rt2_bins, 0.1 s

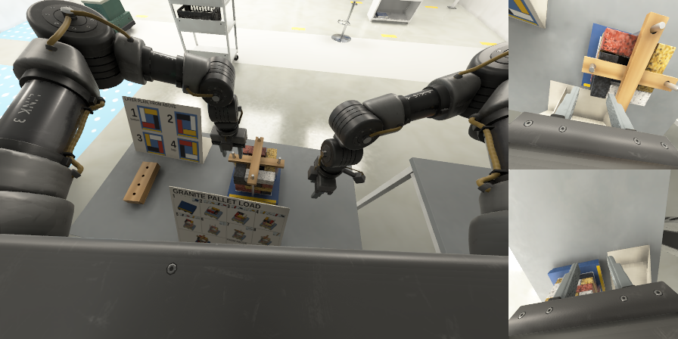R 380 -199 256, 0 0 -100, -99 11 0, 50. L 494 99 285, 0 0 -100, -11 -99 0, 50. Base. Camera 118 3 800, 52 2 -85, 4 -100 0

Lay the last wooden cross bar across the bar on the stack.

0 128 128 128 128 128 128 138 119 145 127 129 127 128 138 128 128 128
